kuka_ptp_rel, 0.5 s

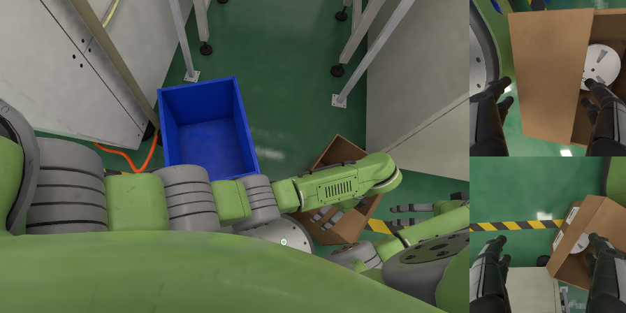R joints 56 -26 53 87 61 -149 -85, 263 -471 354, 0 0 -100, 0 100 0, 126, tips 18 -74 147, 18 74 147, -18 74 147, -18 -74 147. L joints -63 40 -9 58 146 119 -4, 276 -251 252, -17 9 -98, 88 -45 -19, 118, tips 18 67 147, 18 -67 147, -18 -67 147, -18 67 147. Torso joints 217. Camera 86 9 1038, 35 8 -93, 20 -98 0

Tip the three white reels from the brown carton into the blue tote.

L: PTP_REL {A1 -0.34, A2 1.31, A3 -1.67, A4 -4.90, A5 4.05, A6 -7.66, A7 3.80}
L: GRIP(118.2)
